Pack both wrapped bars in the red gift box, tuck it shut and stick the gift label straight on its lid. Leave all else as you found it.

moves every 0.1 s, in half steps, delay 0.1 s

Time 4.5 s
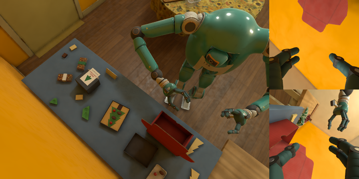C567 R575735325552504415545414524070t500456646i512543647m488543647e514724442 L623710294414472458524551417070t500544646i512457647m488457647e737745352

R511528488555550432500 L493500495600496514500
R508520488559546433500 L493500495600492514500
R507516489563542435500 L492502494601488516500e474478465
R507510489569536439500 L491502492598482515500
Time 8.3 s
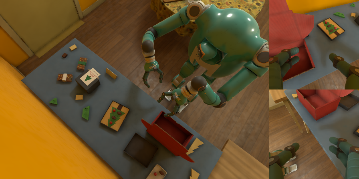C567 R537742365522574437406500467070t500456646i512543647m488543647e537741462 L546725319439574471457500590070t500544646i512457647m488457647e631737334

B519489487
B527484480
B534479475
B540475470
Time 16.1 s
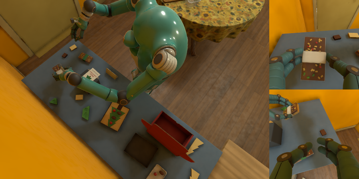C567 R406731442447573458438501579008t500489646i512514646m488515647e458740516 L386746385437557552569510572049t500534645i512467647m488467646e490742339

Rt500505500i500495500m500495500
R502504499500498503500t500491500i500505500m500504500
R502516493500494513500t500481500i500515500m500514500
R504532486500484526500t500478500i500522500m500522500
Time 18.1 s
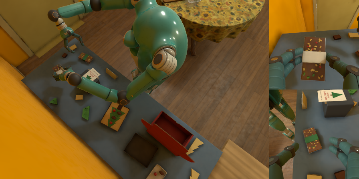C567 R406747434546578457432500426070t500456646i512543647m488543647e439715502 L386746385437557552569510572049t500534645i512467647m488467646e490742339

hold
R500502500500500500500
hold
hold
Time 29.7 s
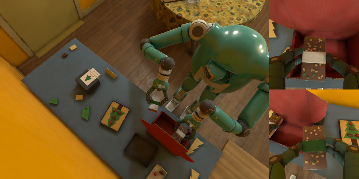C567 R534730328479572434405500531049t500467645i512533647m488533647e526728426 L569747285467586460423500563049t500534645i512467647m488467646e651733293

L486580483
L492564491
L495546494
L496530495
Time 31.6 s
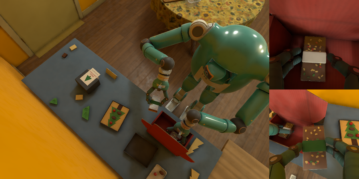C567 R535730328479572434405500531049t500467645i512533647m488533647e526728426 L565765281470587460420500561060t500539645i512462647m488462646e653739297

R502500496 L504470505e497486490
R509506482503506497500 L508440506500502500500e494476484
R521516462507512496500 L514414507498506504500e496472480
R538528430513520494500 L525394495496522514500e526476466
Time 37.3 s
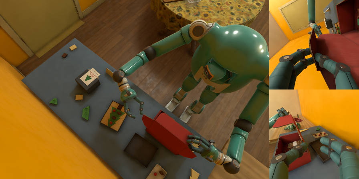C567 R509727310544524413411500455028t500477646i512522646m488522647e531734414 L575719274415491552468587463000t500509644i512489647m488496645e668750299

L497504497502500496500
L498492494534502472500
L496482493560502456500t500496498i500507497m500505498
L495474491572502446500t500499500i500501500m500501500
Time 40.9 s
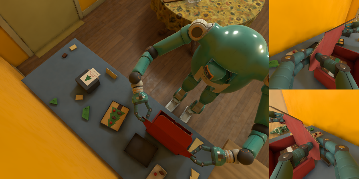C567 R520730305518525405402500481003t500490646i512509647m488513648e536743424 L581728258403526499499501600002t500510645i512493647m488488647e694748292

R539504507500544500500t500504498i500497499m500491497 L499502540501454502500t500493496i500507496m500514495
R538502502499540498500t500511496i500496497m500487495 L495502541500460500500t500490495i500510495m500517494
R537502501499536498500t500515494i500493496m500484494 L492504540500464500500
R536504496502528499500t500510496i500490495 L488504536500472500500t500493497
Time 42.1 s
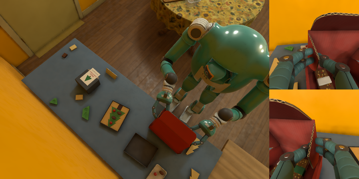C567 R539733309465522409407500536000t500493645i512509646m488509646e568766421 L581731277419522446444500583001t500509645i512489647m488493645e682769327

R513550515505496496500 L512544518502506496500i500514495
R506550516506494498500t500510495i500488495 L510544512502508496500
R501550517504494499500t500511494m500492497 L510546510502508496500i500515494
R500546516 L509544508501506494500t500491495i500516493m500505498
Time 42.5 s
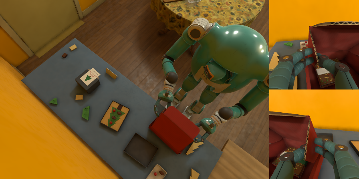C567 R542740313467523408406500534000t500491646i512507646m488508646e570768429 L584738280418523448446500584000t500508645i512489647m488492645e689770331

R497538513504496499500t500513493i500491496m500495498 L508536506501506494500t500493497i500513495m500504499
R496528508 L505526503t500497499i500504499m500502500e522498495
R495524504 L500520500t500501500i500498501m500499500e515498496
L497512500t500502500i500497500m500496500e505498496
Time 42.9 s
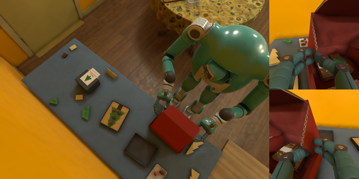C567 R542745315469523408405500532000t500491646i512507645m488507646e571768433 L587744281417524450449500586000t500508645i512490647m488494645e694771332

Lt500504500i500496500m500495500
L504502507t500505500i500495500m500494500
L512500518500500500500t500512501i500489500m500488501
L528500534t500520501i500481499m500480501
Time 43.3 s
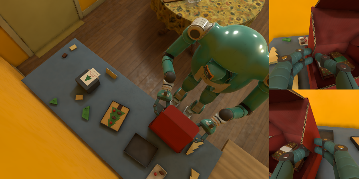C567 R542745315469523408405500532000t500491645i512507645m488507646e571768433 L587744282417525450449501586009t500512645i512484648m488488645e695771333

L541500544t500525501i500473497m500475501
Ri500492497m500496499 L554500528499502498500t500519500i500482499
L561498502496506495500i500492500
L558484463489518486500e573470425
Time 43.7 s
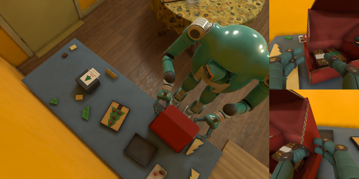C567 R542745315469523408405500532000t500491645i512507645m488507646e571768433 L597744289416525451450501586057t500536646i512461646m488465647e707771338

L543468433480532475500e564444364
L518440428482544463500i500501500e536404305
L491414442492548452500
L470402470502546452500
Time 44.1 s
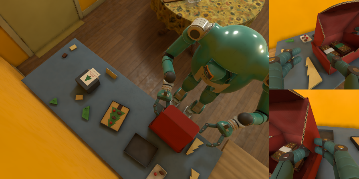C567 R542744315469523408405500532000t500491645i512507645m488507646e571768433 L604735277413539469476520595060t500539646i512461647m488462646e714751300

L456408500513540456500
L444416520520538458500
L424432539518544456500
Rt500514493m500497499 L404452556517550455500
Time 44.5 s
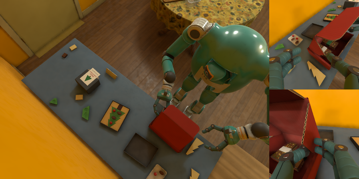C567 R542745315469523408405500532000t500491645i512507645m488507646e571768433 L595717278426567499512513598060t500539646i512462647m488462646e690724276

L394474566516554456500
L394500569517556460500
L406514565516550466500e368428528
L427516550515536474500e400442533
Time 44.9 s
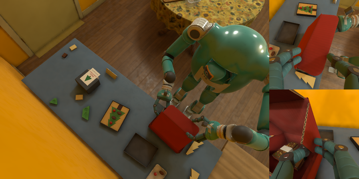C567 R542745315469523408405500532000t500491645i512507645m488508646e571768433 L576714291454583530547494588060t500539645i512462647m488462646e663710276

L452512529511522485500
L477510513505510493500
hold
L499500498500498500500
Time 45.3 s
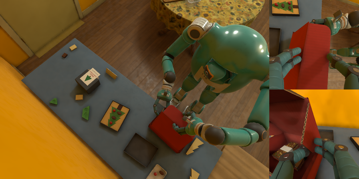C567 R542745315469523408405500532000t500491645i512507645m488508646e571768433 L565716299473585544562480576060t500539645i512462647m488462646e647701281

hold
hold
hold
hold
R497514497503502497500
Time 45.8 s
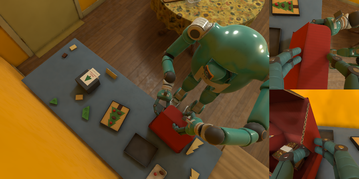C567 R542745315469523408405500532000t500491645i512507645m488508646e571768433 L565716299472585544561480577060t500539645i512462647m488462646e647701281

R499514498502504496500
R502512496501508494500t500515493m500497500
R504512492501512494500
R505512491498514494500
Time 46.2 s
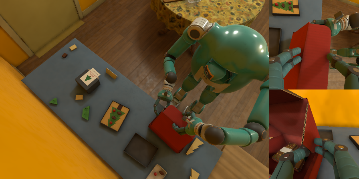C567 R543744315464522409407503538000t500492645i512507645m488509647e577770431 L565716299472585544561480577060t500539645i512462647m488462646e647701281

R507512489498514494500m500495498
R507512489499514493500
R508514491499514493500
R506514492498510494500
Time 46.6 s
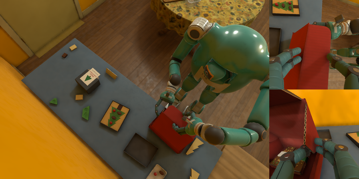C567 R544745314455520413412508547000t500493645i512508646m488510647e588772425 L565716299472585544561480577060t500539645i512462647m488462646e647701281

R504514492499506496500
hold
hold
hold
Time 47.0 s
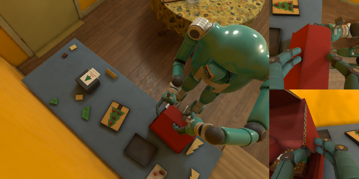C567 R544745313452519414414510550000t500493645i512508646m488510647e592772424 L565716299472585544561480577060t500539645i512462647m488462646e647701281

hold
R502514496
R502518496
R503520495e497500505
R505522496
R505524496
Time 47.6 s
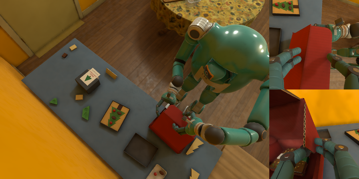C567 R545746314452519414414510550000t500493645i512507645m488510647e592773425 L565716299472585544561480577060t500539645i512462647m488462646e647701281

R505522496m500492498
R502518496
R502516496
hold
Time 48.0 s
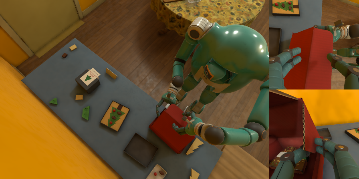C567 R545748314452519414414510550000t500493645i512508645m488510648e593773426 L565716299472585544561480577060t500539645i512462647m488462646e647701281

hold
hold
Rt500518489i500487494m500487494 L502508496502504499500
Rt500520488i500485494m500485493 L504514492503506500500
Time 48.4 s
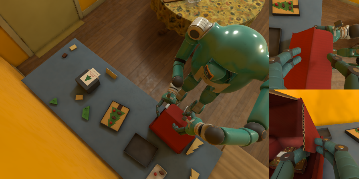C567 R545748314452519414414510550000t500493645i512507645m488510648e593773426 L565717299473585545562480576060t500539645i512462647m488462646e647701281

L504522489504510499500
L505524488503512497500
R501510494 L504520492502508499500
R501508494t500515491i500489495m500489495 L502512496500504500500t500501500
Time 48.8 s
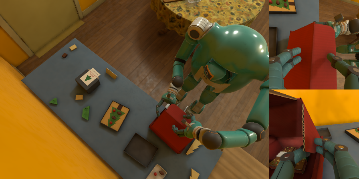C567 R545748314452519414414510550000t500493645i512507645m488510647e593773426 L566721297477584548567478571060t500539645i512462647m488462646e647702282

R501506494t500505498i500496499m500496499
R502502496t500499500i500501500m500501500 L502504499
R508500504t500498500i500502500m500502500 L501504502
R516498513t500497500i500504500m500503500 L501504502
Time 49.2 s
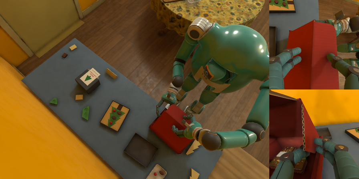C567 R546747314453520414414510550002t500491645i512509646m488512648e593773426 L567722297477584548567478570061t500540645i512462647m488462646e647703282

R530498530t500496500i500504500m500504500 L501504502
R537498545t500487500i500514500m500511499 L501504502
R523500556t500488500i500512501m500509499e519500554 L503504500
R496500558502498499500i500508501e487498560 L501504502
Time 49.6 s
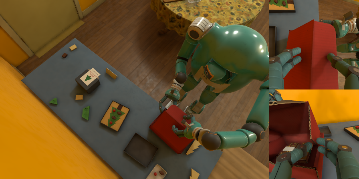C567 R552747323453521414414510550021t500481645i512519646m488520647e599773434 L567723297477584548567478571061t500540645i512462647m488462646e647704282

R452504539505494496500e432492546 L501506502
R414506511510488490500t500498500 L503506503
R391506468520478481500 L503510503
R387504432531470469500e294430439 L504516505498500501500t500499500i500501500m500501500
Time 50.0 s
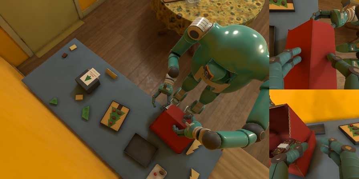C567 R540748327460528413411512544027t500477645i512522647m488523647e585771440 L568723298477584548567478571061t500540645i512462647m488462646e648705281

R411494410539472460500m500499500e317410394 L505514506494500505500
R444488401546478455500 L507512505494500508500
R478492394547482456500 L507512505494500508500
R505500390544484462500 L507512505491500508500
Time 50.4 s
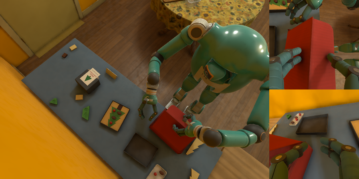C567 R523748305493564424411530534028t500477645i512522647m488522647e544749411 L569726299473585545568484571060t500540645i512462647m488462646e652708280

R525512392541486469500 L507512505491500508500
R538524404536486478500 L508512506490500510500t500499500
R543536423527486488500 L508512506489500512500
R535542461515492493500 L504512505486500514500t500498500
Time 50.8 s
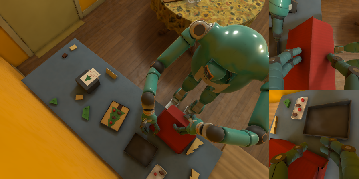C567 R529752287512580442413537533027t500477645i512522647m488522647e543735389 L570728300467586539569493572060t500539645i512462647m488462646e655711280

R525538492506496498500 L503512503484500516500t500499500
R516528510 L503510503483500517500t500496500i500503500m500503500
R509514511500500500500 L501510502481500518500t500493499i500506499m500506499
R504504505 L500512500480500519500t500492499i500507499m500506499
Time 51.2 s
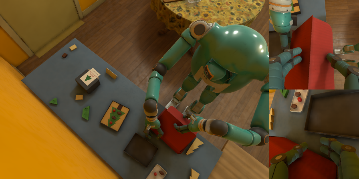C567 R535759285515583446413537532027t500477645i512522647m488522647e546735383 L570730300457586529569510572057t500538645i512463647m488463646e660715278

L499514498478500521500t500492499i500506499m500506499
R500502500 L499516498478500521500t500495500i500503500m500505500
L500516500477500522500t500495500i500502500m500505500
L501518502477500522500i500502500m500505500
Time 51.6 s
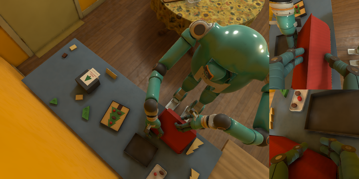C567 R535759285515583446413537532027t500477645i512522647m488522647e546736384 L570733300443581513565535568046t500532645i512470646m488468646e668720278

L503520500477498522500
L503522500478498521500m500503500
L504524505478500521500t500496499i500503500m500504500
L505526506480500519500
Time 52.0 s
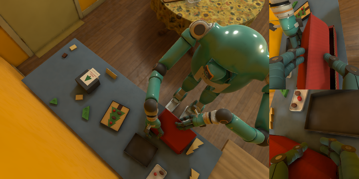C567 R535759285515583446413537532027t500477645i512522647m488522647e546736384 L571736301431572500558555561042t500530645i512471646m488469646e675726279

L507530505484500516500
L504530502494500505500t500497500m500504500
L500526500505500493500t500496500i500502500m500505500
L500524500519500482500
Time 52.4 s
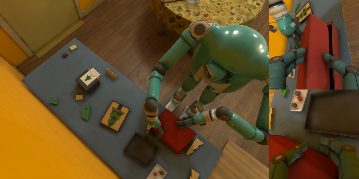C567 R535759285515583446413537532027t500477645i512522647m488522647e546736384 L572741302428569497555560558042t500530645i512473646m488469646e679731281

R499498498 L501520502528500472500i500501500
R495484494 L507516505531498469500i500501500
R488470492 L509516508533498468500t500498500m500504500
R476458502500496503500 L512516511531500469500t500501500m500502499
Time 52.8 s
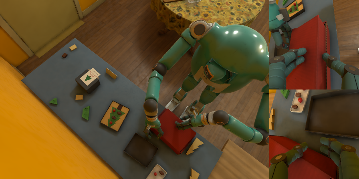C567 R534756284515583446413537532027t500477645i512522647m488522647e545733383 L574745304443581513564535568038t500526644i512474646m488469647e673728280

R464452519499492508500 L511514514530502470500t500504500i500499500m500500499
R446458557497486515500 L509512511530500473500t500505500i500497500m500499499
R433470591497480521500 L506512508528500474500t500506500i500495500m500498500
R422480613498476525500e448506594 L505510506522500479500t500505500i500495500m500498500
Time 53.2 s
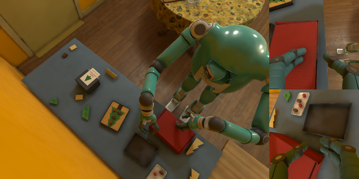C567 R523747295512583446407528523027t500477645i512522647m488522647e538731390 L576747306460586531569506572045t500531645i512472646m488465646e668726280

R420482620497474528500e451500605 L502504506514500486500e486490499
R423486623497472531500 L503492503508500491500
R424484622498472535500 L502474499503498497500
R424488622499472537500 L500460487503492503500i500498500m500502500
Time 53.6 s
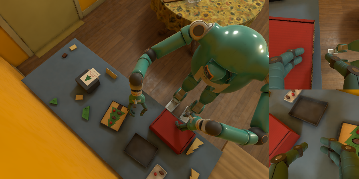C567 R506744322502584446400505503027t500477645i512522647m488522647e529731414 L577745307466586537569496573051t500534645i512469646m488464646e666723280

R423488623500472538500 L501452470504484507500t500501501i500497501
R420490623502472540500 L504456448506474516500
R421490622500474541500 L504466429508462522500t500497501i500503501m500504501
R421490622500474544500 L504472419509456524500t500488500i500512500m500512500
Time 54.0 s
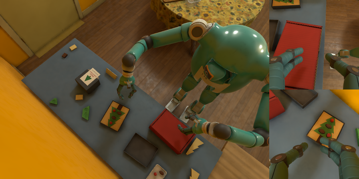C567 R488741349488583445405475483027t500477645i512522647m488522647e527728438 L577736297450580532554499584051t500535645i512467647m488466646e673723278

R420492620500474544500 L504472419509454524500t500488500m500512500
R418492621500476547500 L505476424508458522500t500488500i500512500m500512500
R420494623499478550500 L504480435507464521500t500488500i500512500m500512500
R421496622500478554500 L503488459505476512500t500488500i500512500m500512500
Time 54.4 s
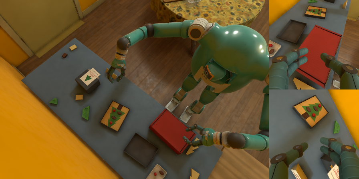C567 R470739375471575441423445467027t500477645i512522647m488522647e532726460 L577730280430569518526500597023t500520646i512481647m488479647e683726278

R423498620500480557500 L501494479502488506500t500497499i500502499m500502499
R431498608499482552500 Lt500491496i500507497m500508497
R444500590500484547500 Lt500501500i500499500m500501500
R463500556500490531500 L500500500t500501501i500500501
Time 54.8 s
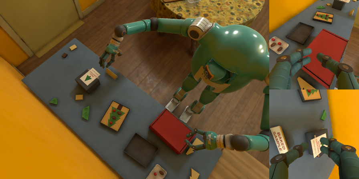C567 R455737398453560435455421459027t500477645i512522647m488522647e542729473 L577730278427567515520500598006t500511643i512488645m488487645e685727278

R483502527500496516500
R495500507
hold
hold
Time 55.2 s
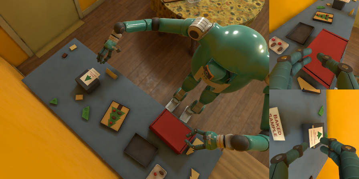C567 R453737401451557434461418458027t500477645i512522647m488522647e543730474 L577730278427567515521500598011t500515645i512486647m488486647e685727278

hold
R495512494 Lt500496500i500504500m500504500
R485526489 Lt500497499i500502499m500502499
R475544479 Lt500497500i500503500m500503500
R467554473498502501500 Lt500498499i500502499m500502499
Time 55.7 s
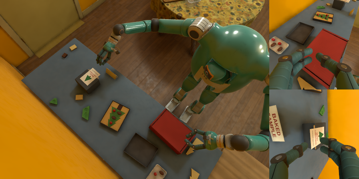C567 R450743399451557434461418458027t500477645i512522647m488522647e542732471 L577730278427567515521500598006t500512645i512489646m488489646e685727278

R465550470 Lt500495498i500504499m500504499
R466538468498500501500t500504500i500496500m500495500 Lt500499500i500501500m500501500
R472522472i500495500 Lt500497499i500502499m500502499
R478514477t500504500i500495500m500494500 Lt500503502i500498501m500498501
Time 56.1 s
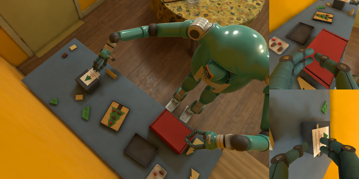C567 R443752392450556434462417459022t500479645i512519647m488519647e538734462 L577730278427567515521500598001t500509644i512491646m488491646e684727278

R486506486t500504500i500495500m500494500 Lt500502501i500499501m500499501
R491502492t500504500i500495500m500494500
Rt500504500i500495500m500494500
Rt500504500i500495500m500494500
